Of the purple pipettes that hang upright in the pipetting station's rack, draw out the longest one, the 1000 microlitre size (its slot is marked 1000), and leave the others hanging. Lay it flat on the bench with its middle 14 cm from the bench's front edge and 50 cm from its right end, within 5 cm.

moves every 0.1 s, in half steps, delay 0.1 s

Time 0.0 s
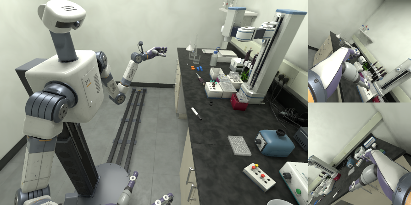C536 R500613303556511582583498444096t515488623i521606624m504606625r487607622l472604602e393656311 L521594542599506488487515402096t515512623i521394624m504394625r487393622l472396602e433664493

hold
R500506500 L500506500
R500520500e500518500 L500520500e498518499
R500538500e499536502 L500538500e498536499
R500552500e499548502 L500552500e498548496
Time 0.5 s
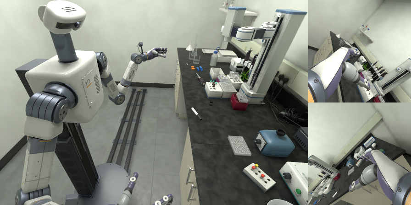C536 R500617303556511582583498444096t515488623i521606624m504606625r487607622l472604602e393659311 L521598542599506488487515402096t515512623i521394624m504394625r487393622l472396602e432667493

R500554500e500548504 L502554501e496548495
R500550500e499548502 L500550500e498548496
R500540500e502546497 L500540500e502546504
R500524500e503536490 L500524500e508536510
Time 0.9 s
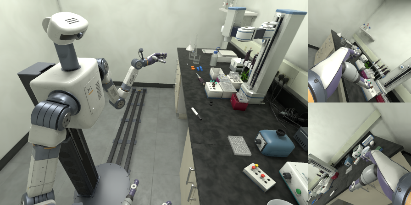C536 R500627303556511582583498444096t515488623i521606624m504606625r487607622l472604602e393668312 L521608542599506488487515402096t515512623i521394624m504394625r487393622l472396602e432676492

R500510500 L500510500
hold
hold
hold
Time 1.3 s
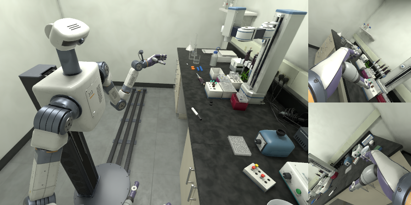C536 R500628303556511582583498444096t515488623i521606624m504606625r487607622l472604602e393670311 L521609542599506488487515402096t515512623i521394624m504394625r487393622l472396602e433679494

hold
hold
B500503496
B500508489
B500514480
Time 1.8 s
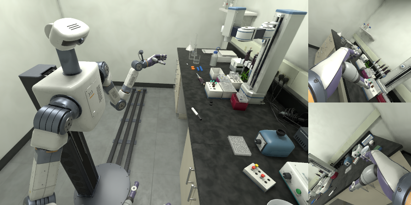C536 R499628303556511582582498443096t515488623i521606624m504606625r487607622l472604602e392671313 L522609542599506487487515402096t515512623i521394624m504394625r487393622l472396602e434679494

B500521472
B499527464
B498533457
B497539450
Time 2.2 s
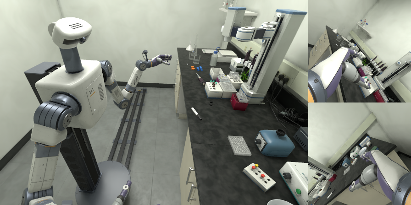C536 R490628303563511577577498436096t515488623i521606624m504606625r487607622l472604602e383671324 L534609539598506479478515404096t515512623i521394624m504394625r487393622l472396602e442679501

B495545444
B492551437
B489555433
B486560427
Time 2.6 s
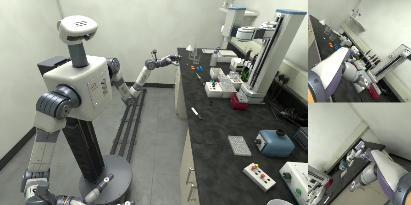C536 R470628309575511565565498424096t515488623i521606624m504606625r487607622l472604602e367671349 L553609534593506463462515409096t515512623i521394624m504394625r487393622l472396602e457679512

B481563423
B476564421
B472566418
B467566416
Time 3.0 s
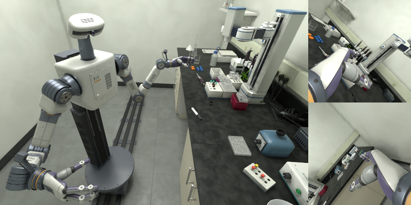C536 R440628324588511546546498411096t515488623i521606624m504606625r487607622l472604602e348671388 L572609525582506443443515420096t515512623i521394624m504394625r487393622l472396602e473679526

B462565416
B459561418
B457558419
B454554420
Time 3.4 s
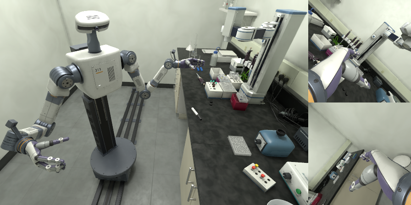C536 R406628351597511523523498403096t515488623i521606624m504606625r487607622l472604602e331671435 L583609513565506424425515436096t515512623i521394624m504394625r487393622l472396602e486679538

B453548422
B453543426
B454538430
B456532435
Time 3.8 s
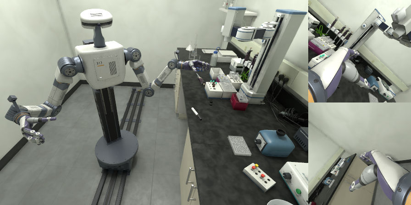C536 R375628382599511501501498400096t515488623i521606624m504606625r487607622l472604602e319671480 L583609501547506412412515454096t515512623i521394624m504394625r487393622l472396602e493679547

B460526441
B464521448
B468517454
B473514461
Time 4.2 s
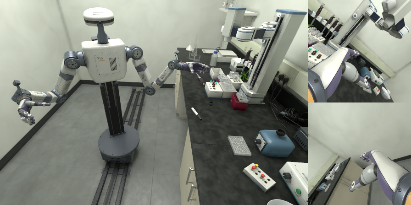C536 R352628409598511484484498401096t515488623i521606624m504606625r487607622l472604602e313671512 L577609491531506405406515470096t515512623i521394624m504394625r487393622l472396602e496679551

B479510469
B484506477
B490504485
B495502493
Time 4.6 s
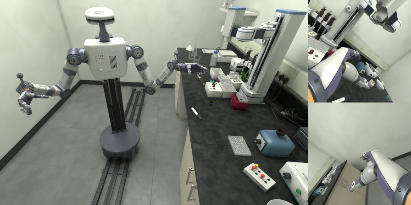C536 R341628423596511476476498403096t515488623i521606624m504606625r487607622l472604602e312671527 L573609486523506403404515478096t515512623i521394624m504394625r487393622l472396602e496679552

hold
hold
hold
hold
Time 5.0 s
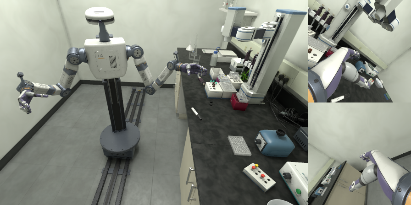C536 R340628424596511476476498403096t515488623i521606624m504606625r487607622l472604602e311671527 L572609485523506403403515479096t515512623i521394624m504394625r487393622l472396602e496679552

hold
Lt503499501i500498499
Lt523487502i503487494m500492499r500498499
Lt550453494i507474485m501475493r497486495l496496498
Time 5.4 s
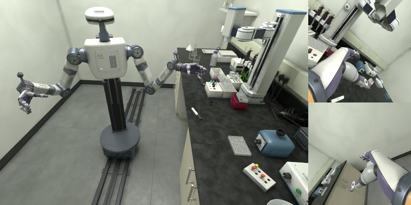C536 R340628424596511476476498403096t515488623i521606624m504606625r487607622l472604602e311671527 L572609485523506403403515479096t517511624i521394624m504394625r487393622l472396602e496679552

Lt553422475i511467477m501465486r494472486l490491493
Lt531421465i510473477m501462476r492470481l485485486
Lt505446471r493480484l485486485
Lt494475485m501488489r495485484l488490488
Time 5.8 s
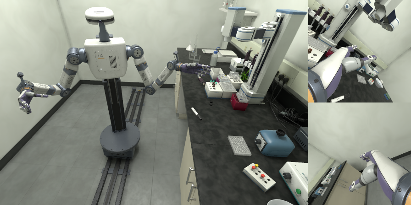C536 R340628424596511476476498403096t515488623i521606624m504606625r487607622l472604602e311671527 L572609485522506403403515479060t576431598i533360601m505352607r480363606l460386595e496679552

Lt494490495i501496494m501495495
Lt497494497m500497497r499495494l497496494
L504500500503500499500l499497495
L514498504507498500500
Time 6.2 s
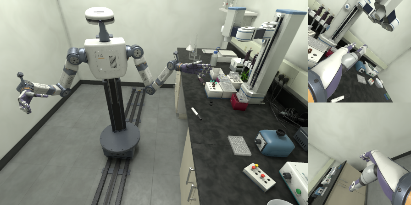C536 R340628424596511476476498403096t515488623i521606624m504606625r487607622l472604602e311671527 L572609485523506403403515479049t570414588i534357597m506343598r477352593l452379586e496679553

L528496507513496498500t499499499
L542494511521492496500
L555492514526490495500
L566490518532488493500
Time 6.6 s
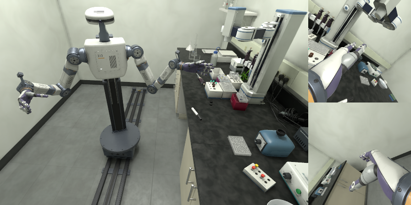C536 R340628424596511476476498403096t515488623i521606624m504606625r487607622l472604602e311671527 L578609487526516405405519477047t568412587i534357597m505343597r477352593l452379585e505675554

L573488522536488494500
L577488527536488494500
L578488530536488494500e572446536
L577488534536488494500e566444537
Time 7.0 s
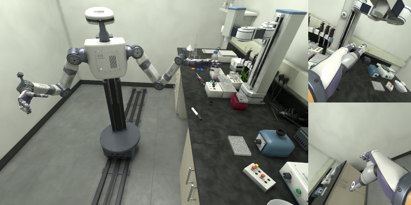C536 R340628424596511476476498403096t515488623i521606624m504606625r487607622l472604602e311671527 L593607492534536413407529475048t568412587i534357597m505343597r477352593l452379585e519666559

L578488537538488495500e560442536
L578490541536486494500e551444532
L578494544537486492500
L579498547537488492500
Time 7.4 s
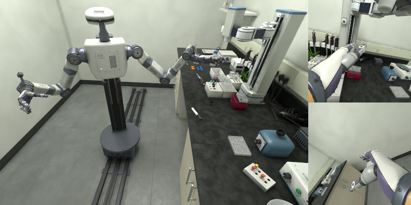C536 R340628424596511476476498403096t515488623i521606624m504606625r487607622l472604602e311670527 L609606499543554428411539476048t568412587i534357597m505343597r477352593l452379585e530654566

L580502550536488494500
L581504555536486494500
L582508558536486494500
L583508561536488494500e525452529
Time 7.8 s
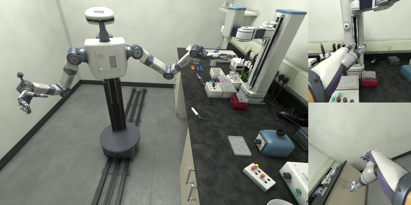C536 R340628424596511476476498403096t515488623i521606624m504606625r487607622l472604602e311671527 L625607510551568447415548480048t568412587i534357597m505343597r477352593l452379585e536645571

L584510562536488494500e524450526
L585508564536488491500e522452522
L587510565536486491500
L588512564535488493500
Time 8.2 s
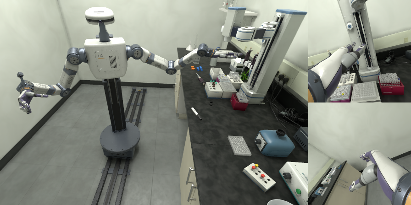C536 R340628424596511476476498403096t515488623i521606624m504606625r487607622l472604602e311671527 L642609523557576469418556487048t568412587i534357597m505343597r477352593l452379585e541635575

L585514560534488494500
L581516552529490494500
L568516543522492494500
L552516531514494496500
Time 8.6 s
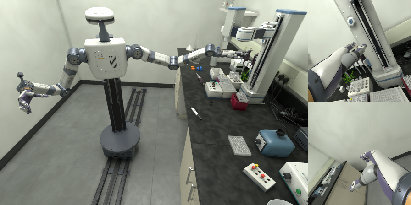C536 R340628424596511476476498403096t515488623i521606624m504606625r487607622l472604602e311671527 L658612535562578489421561493048t568412587i534357597m505343597r477352593l452379585e545625576

L534510520509496496500
L517506507
hold
L498502499500500500500
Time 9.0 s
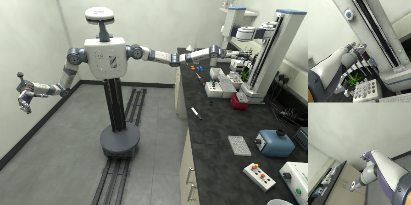C536 R340628424596511476476498403096t515488623i521606624m504606625r487607622l472604602e311671527 L664613539563577495423563495048t568412587i534357597m505343597r477352593l452379585e546622575

hold
L500500500
L503500499
L514498496e506476501
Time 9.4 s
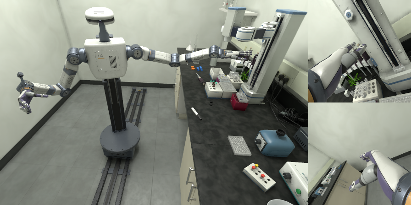C536 R340628424596511476476498403096t515488623i521606624m504606625r487607622l472604602e311671527 L664614539563577495422563495048t568412587i534357597m505343597r477352593l452379585e546622575

L526498492
L529498490
L527498493
L526500492499502502500
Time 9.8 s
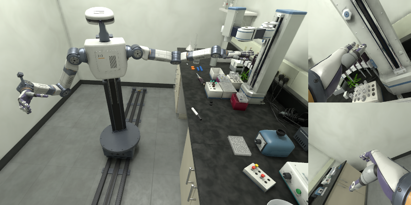C536 R340628424596511476476498403096t515488623i521606624m504606625r487607622l472604602e311671527 L669613537563577495422563495048t568412587i534357597m505343597r477352593l452379585e548614574

L524498491e511456481
L524496498500500500500e508468475
L526498506e508488463
L526498504e508500451
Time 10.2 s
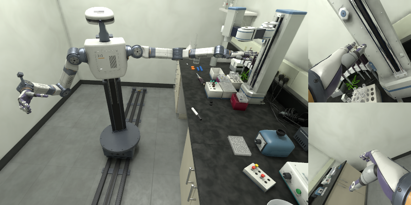C536 R340628424596511476476498403096t515488623i521606624m504606625r487607622l472604602e311670527 L674613537563578495422562495048t568412587i534357597m505343597r477352593l452379585e550607570

L526502499498498499500
L526500492
L525502496
L523504497
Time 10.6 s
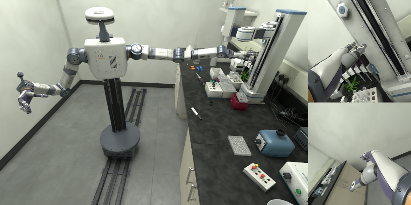C536 R340628424596511476476498403096t515488623i521606624m504606625r487607622l472604602e311671527 L679614537563578495422562494048t568412587i534357597m505343597r477352593l452379585e551606557

L515510495501502498500
L505514491
L503520495
L503522499i501497495
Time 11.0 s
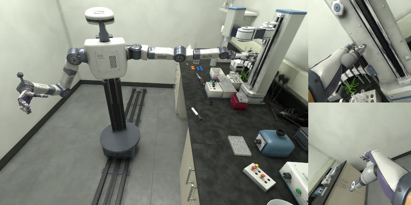C536 R340628424596511476476498403096t515488623i521606624m504606625r487607622l472604602e311671527 L681616536563577495422563495048t568412587i533357597m505343597r477352593l452379585e551601550

L501522498
L500522500i501496495
L500520500i501498497
L501512498500500500500t499499499i500499499m502502503r500501502l499498498
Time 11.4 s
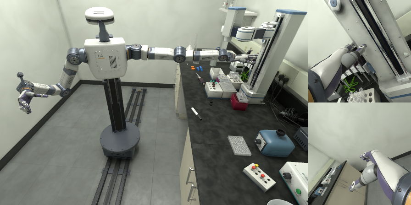C536 R340628424596511476476498403096t515488623i521606624m504606625r487607622l472604602e311671527 L681620537563577495423563495049t568412587i534355594m504342597r477352593l452379585e551602550

L502500497501500498500t497498499i500501502m502503504r500502503l500499499
L501494498500500496500t496497499i500502503m502505506r501504505l500501501
L501492498500500496500t495497499
L503494499t496497499i500504504m502506507r501504505l501503503
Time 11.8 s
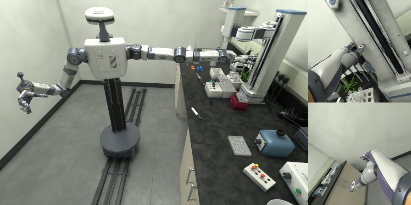C536 R340628424596511476476498403096t515488623i521606624m504606625r487607622l472604602e311671527 L682620536565576495424565495044t565410586i534356597m504346602r477355598l451378585e551603550

L503494499502500497500t496497498i500502502m502506507r500505505l501503503
L503494499i500502501m501507507r500506506l501504505
L503496499502500497500t497498499m501504504r500504503l501505505
L502496497499502497500i500500499m501505504r501506506l501505505
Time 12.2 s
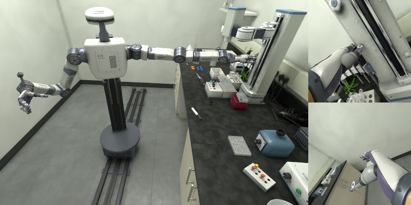C536 R340628424596511476476498403096t515488623i521606624m504606625r487607622l472604602e311671527 L682619537566575495425566495034t561407584i533362603m504354610r478361604l452382590e551601549

L502496497499502497500m501506504r501506505l501503502
L503494499500500496500i500499498m502506504r501506505l501504503e501490494
L503494499m502506505
L501494498m502503503
